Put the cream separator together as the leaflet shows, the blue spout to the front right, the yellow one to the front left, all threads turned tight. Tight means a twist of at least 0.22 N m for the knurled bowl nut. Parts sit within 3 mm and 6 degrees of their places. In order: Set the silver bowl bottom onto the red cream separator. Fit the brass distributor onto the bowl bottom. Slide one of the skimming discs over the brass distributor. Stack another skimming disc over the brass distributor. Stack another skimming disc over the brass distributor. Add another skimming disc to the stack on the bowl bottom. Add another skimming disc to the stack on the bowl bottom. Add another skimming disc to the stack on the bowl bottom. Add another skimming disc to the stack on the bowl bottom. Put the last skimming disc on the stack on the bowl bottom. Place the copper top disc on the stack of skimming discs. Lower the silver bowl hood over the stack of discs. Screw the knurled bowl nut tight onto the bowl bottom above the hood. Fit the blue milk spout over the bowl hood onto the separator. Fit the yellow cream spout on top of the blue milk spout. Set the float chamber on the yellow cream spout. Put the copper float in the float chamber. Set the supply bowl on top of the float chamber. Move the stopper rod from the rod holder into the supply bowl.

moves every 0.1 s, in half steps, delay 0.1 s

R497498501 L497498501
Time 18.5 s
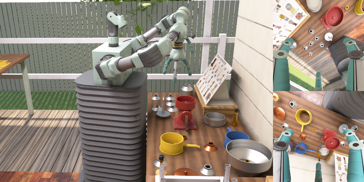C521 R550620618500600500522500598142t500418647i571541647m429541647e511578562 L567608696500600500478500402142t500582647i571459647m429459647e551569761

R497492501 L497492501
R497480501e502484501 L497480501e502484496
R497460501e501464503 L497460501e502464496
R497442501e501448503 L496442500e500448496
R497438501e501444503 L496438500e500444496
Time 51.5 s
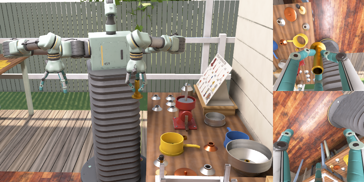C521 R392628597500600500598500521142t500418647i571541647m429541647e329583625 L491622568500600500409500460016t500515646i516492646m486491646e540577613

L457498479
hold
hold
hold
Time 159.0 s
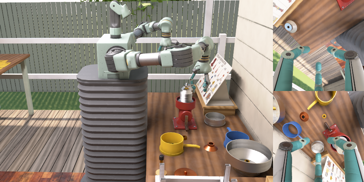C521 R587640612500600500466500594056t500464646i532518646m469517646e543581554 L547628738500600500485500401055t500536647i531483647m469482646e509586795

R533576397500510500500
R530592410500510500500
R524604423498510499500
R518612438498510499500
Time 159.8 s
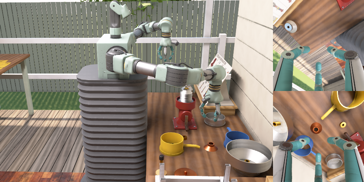C521 R595674587500600500477499597056t500464646i532518646m469517646e539602547 L547628738500600500485500401055t500536647i531483647m469482646e509586795

R504628486500508500500
R499614491500508500500
R500592496
R498558499499504497500
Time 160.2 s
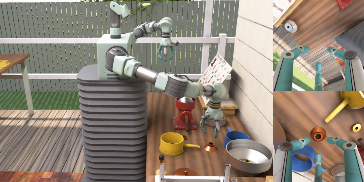C521 R596695585499600500482500598056t500464646i532518646m469517646e539615550 L547628738500600500485500401055t500536647i531483647m469482646e509586795

R498528499
hold
hold
hold
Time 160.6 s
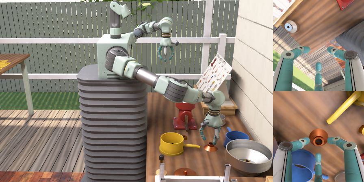C521 R596701585500600500483500599056t500464646i532518646m469517646e539617551 L547628738500600500485500401055t500536647i531483647m469482646e509586795

hold
hold
hold
R497496501
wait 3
R497512501t500505500i496498500m504498500
R497526501
R496538500i496498500
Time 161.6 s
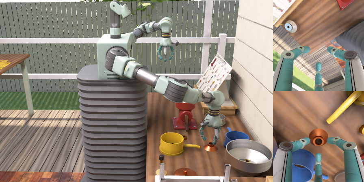C521 R596703585500600500483500598050t500468646i529517646m472516646e539618551 L547628738500600500485500401055t500536647i531483647m469482646e509586795

R496536498t500504500i496498500m503498500
R498522499t500504500i496498500m503498500
R498510499t500504500i496498500m503498500
Rt500504500i496498500m503498500
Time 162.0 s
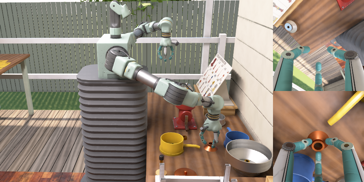C521 R596708585500600500483500599041t500472646i525514646m475514646e539621553 L547628738500600500485500401055t500536647i531483647m469482646e509586795

Rt500504500i496498500m503499500
Rt500504500i496498500m503499500
Rt500504500i496498500m503498500
Rt500504500i496498500m503498500
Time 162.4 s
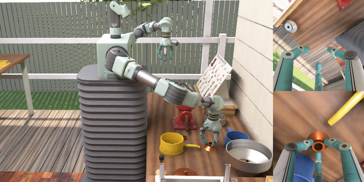C521 R596708585500600500483500599033t500476647i521513646m478513646e539621553 L547628738500600500485500401055t500536647i531483647m469482646e509586795

Rt500499500i501500500m503498501
Rt500503499i496497498m503498499
Rt500509496i489493495m510494495
Rt500514494i483490492m515492492
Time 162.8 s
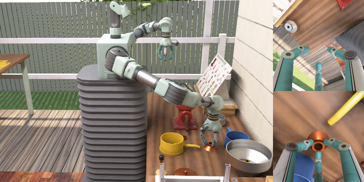C521 R596708585500600500483500599031t500477647i520512646m480512646e539621553 L547628738500600500485500401055t500536647i531483647m469482646e509586795

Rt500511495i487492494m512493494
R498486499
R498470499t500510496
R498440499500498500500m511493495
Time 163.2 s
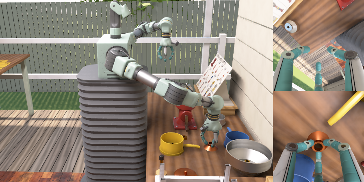C521 R596706585500600500483500598029t500478646i520512646m480511646e539620552 L547628738500600500485500401055t500536647i531483647m469482646e509586795

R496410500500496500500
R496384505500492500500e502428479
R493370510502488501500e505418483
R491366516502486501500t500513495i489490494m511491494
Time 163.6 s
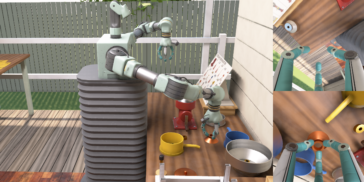C521 R596690586500600500479500598024t500479646i516511645m483511645e539610548 L547628738500600500485500401055t500536647i531483647m469482646e509585795

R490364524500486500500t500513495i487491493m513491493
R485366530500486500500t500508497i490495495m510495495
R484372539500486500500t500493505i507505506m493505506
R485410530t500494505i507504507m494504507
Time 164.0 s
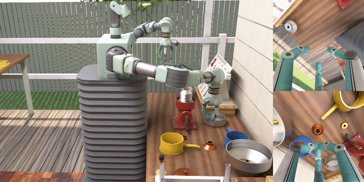C521 R594667590501600500471500596001t500490642i507503641m493504641e539596547 L547628738500600500485500401055t500536647i531483647m469482646e509586795

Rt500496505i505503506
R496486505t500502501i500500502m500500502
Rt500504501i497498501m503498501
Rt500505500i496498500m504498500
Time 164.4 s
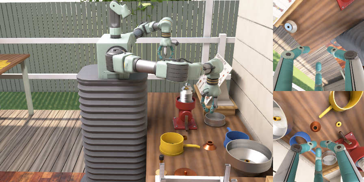C521 R593661593500600500469500595010t500487647i511506646m488507647e540593547 L547628738500600500485500401055t500536647i531483647m469482646e509586795

R496498498t500505500i496498500m504498500
Rt500506500i495497500m505497500
R498508495t500491500i507504500m494504500
R503526488t500485500i515509500m485508500
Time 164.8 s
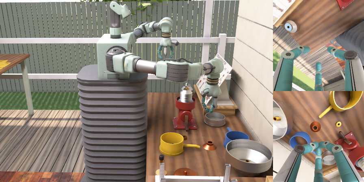C521 R593662593500600500469500595003t500491647i508505647m491505647e540593547 L547628738500600500485500401055t500536647i531483647m469482646e509586795

R506552481t500474500i522513500m478513500
R511578474t500480500i519511500m482510500
R509600473i512507500
R507612479
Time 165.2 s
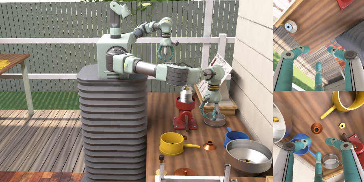C521 R595673589500600500469500595052t500466647i529517647m471517647e540600547 L547628738500600500485500401055t500536647i531483647m469482646e509586795

R504616486
R501616494
R499606497
R498586499
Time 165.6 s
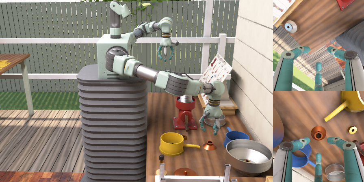C521 R596693588500600500469500595055t500464647i531518647m469518647e540612550 L547628738500600500485500401055t500536647i531483647m469482646e509586795

R498558499
R498530499
hold
hold
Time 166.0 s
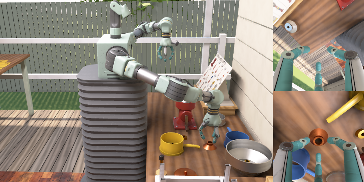C521 R596701588500600500469500595056t500464647i531518647m469518647e540617552 L547628738500600500485500401055t500536647i531483647m469482646e509586795

hold
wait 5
R496512498t500506500i495497500m505497500
R496526498
R496536498t500506500
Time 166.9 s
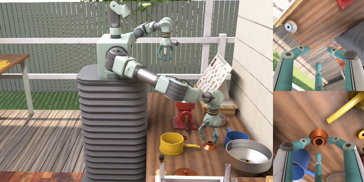C521 R596703587500600500469500595048t500469647i528516647m472516647e540618552 L547628738500600500485500401055t500536647i531483647m469482646e509586795

R498534499t500506500i495497500m505497500
R498522499t500506500i495497500m505497500
R497510501500500500500t500506500i495497500
Rt500506500i495497500m505497500
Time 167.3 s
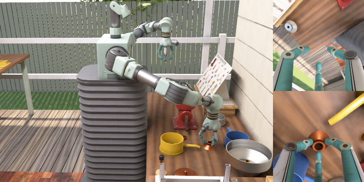C521 R596708587500600500469500595035t500476647i523513647m477513647e540621553 L547628738500600500485500401055t500536647i531483647m469482646e509586795

Rt500506500i495497500m505497500
Rt500501500i498499500m505497500
Rt500506497i493496496m507496496
Rt500511494i485492492m514492492
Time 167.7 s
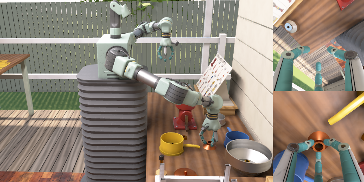C521 R596708588500600500469500595031t500478647i521512647m479512647e540621553 L547628738500600500485500401055t500536647i531483647m469482646e509586795

Rt500512494
Rt500511495i487493494
hold
Ri487492494m514492493
Ri486492494m515491493
R498488499t500511495i485492493
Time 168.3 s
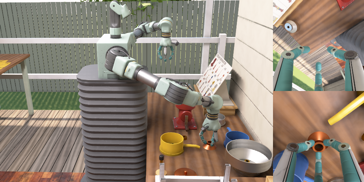C521 R596708588500600500469500595029t500479646i520512646m480512646e540621554 L547628738500600500485500401055t500536647i531483647m469482646e509586795

R498470499m516491492
R498442499500498500500t500512495
R497412501500496500500i484491493
R496386505500492500500i484491492m517490492
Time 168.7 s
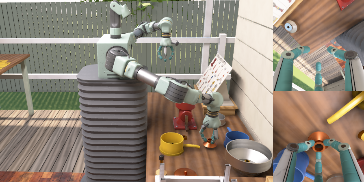C521 R596701588500600500468500595029t500480646i520512646m480512646e540616551 L547628738500600500485500401055t500536647i531483647m469482646e509586795

R494372508500490500500t500513495
R492366514500486500500t500514494i482490491m519489490
R490366519499486502500
R486368529499486502500
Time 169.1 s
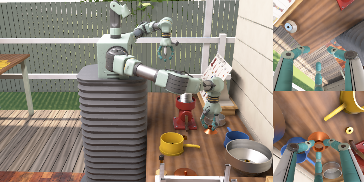C521 R595679590500600500462500592028t500480646i520511646m480512646e540603548 L547628738500600500485500401055t500536647i531483647m469482646e509586795

R484370537500486500500
R480374546500484500500
R476378557500484500500
R471386568502486501500
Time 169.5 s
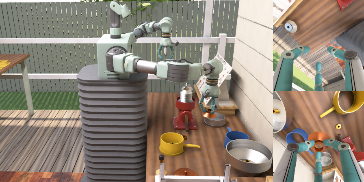C521 R592658597500600500454500589028t500480646i520511646m480512646e541591549 L547628738500600500485500401055t500536647i531483647m469482646e509586795

R469394578500486500500
R465404587500486500500
R460416598499486502500e526444557
R456432607499486502500e529452565
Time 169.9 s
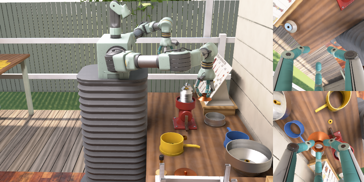C521 R587641612500600500446500584028t500480646i520511646m480512646e544580555 L547628738500600500485500401055t500536647i531483647m469482646e509586795

R454444613502486501500
R452458619502484501500
R451468620502486501500
R451482620500486500500
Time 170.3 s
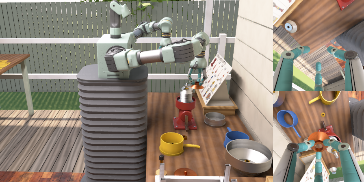C521 R579633632500600500439500579028t500480646i520511646m480512646e549575568 L547628738500600500485500401055t500536647i531483647m469482646e509585795

R453492621500486500500
R457504606500488500500
R465514583502490501500
R476516551
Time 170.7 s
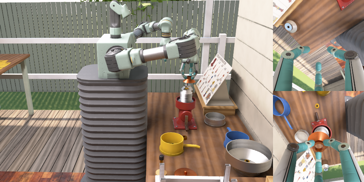C521 R572633651500600499434500575028t500480646i520511646m480512646e554574583 L547628738500600500485500401055t500536647i531483647m469482646e509585795

R488512523
Ri481491491m519488490
hold
hold
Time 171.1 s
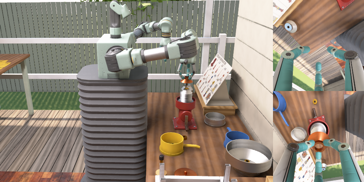C521 R571635654500600500433500574028t500480646i519512646m479511646e555576585 L547628738500600500485500401055t500536647i531483647m469482646e509585795

hold
R497516497
R498536495
R498552495
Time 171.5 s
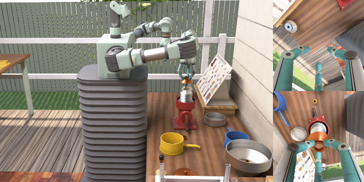C521 R571638654500600500433500574028t500480646i519512646m479511646e555578585 L547628738500600500485500401055t500536647i531483647m469482646e509585795

R500556496
R499552497
R498544499
R496536498i482490491m520489490
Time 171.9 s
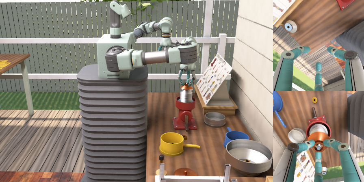C521 R571647653500600500433500574028t500480646i519512646m479511646e556584585 L547628738500600500485500401055t500536647i531483647m469482646e509585795

R496528498
hold
R499506497
hold
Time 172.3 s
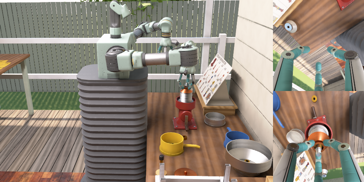C521 R571651653500600500433500574028t500480646i519512646m479511646e557586585 L547628738500600500485500401055t500536647i531483647m469482646e509585795

hold
Rt500511496i486493494m516492493 L508504506500484500500t500504500i504497500m496498500
R496496498t500504499i495497498m506497498 L521512513500470500500t500512500i511493500m489494500
Rt500499500i501500500m499500500 L531518520500458500500t500520500i518489500m482490500
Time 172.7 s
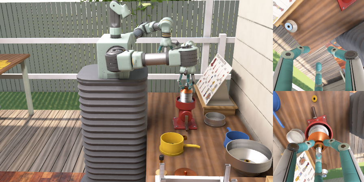C521 R571651653500600500433500574029t500479646i520512646m479512646e557586585 L548629739500600500492500400063t500540647i534480647m466480646e509586795

R496490498t500498500i502501500m498501500 L534520521500454500500t500525500i522487500m478487500
R497472497t500497500i503502500m497501500 L534520521501452498500t500522500i521488500m479488500
R495448491t500496500i503502500m497502500 L533520520501452498500t500515500
R491418476t500487500i510505500m491506500 L533518520501452498500
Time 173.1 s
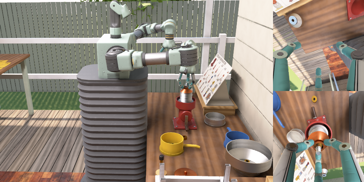C521 R571647653500600500433500574036t500476647i523513646m476513647e556584584 L555633743500600500519500402118t500567647i558466647m442467647e509588795

R483404458i508504500m493505500 L533518520500452500500
R473406432 L533520520500452500500
R465420409i503502500 L533520520500454500500
R459444391 L533522520503454499500
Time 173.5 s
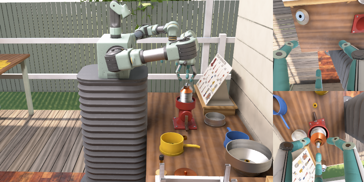C521 R568632644500600500433500574055t500464647i530517647m469518647e552574575 L561637747500600499546500411123t500570647i560465647m440465647e510590795

R455464381 L533520520503452499500
R454482378 L531522520501452498500
R453492376 L533522520500452500500
R452498377 L531524520500454500500
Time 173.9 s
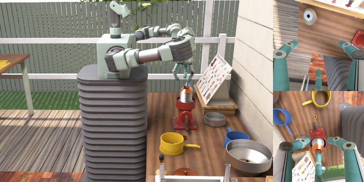C521 R560628624500600501433500574056t500464647i531518647m469518647e542572555 L567641751500600500569500428123t500570647i560465647m440465647e512593794

R453498376 L530524521500454500500
R453498376 L531524520501454498500
R453498376 L531524520501452498500
R451498375498500499500 L531524520501452498500
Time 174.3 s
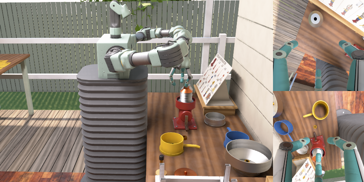C521 R553628603500600501433499574056t500464647i531518647m469518647e527574537 L572646754500600500586500449123t500570647i560465647m440465647e514595793

R452498377 L531524520500452500500
R454498378 L531526520500454500500
R455498385 L529526519500454500500
R462498401 L528528521500452500500
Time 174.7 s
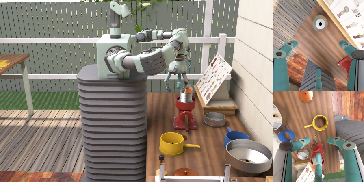C521 R545628582501600500433500574056t500464647i531518647m469518647e507577523 L578650758500600500597500475123t500570647i560465647m440465647e516598792

R469498426 L528528521501452498500
R481498457 L528530521503452499500
L529532519503454499500
L529532519500454500500
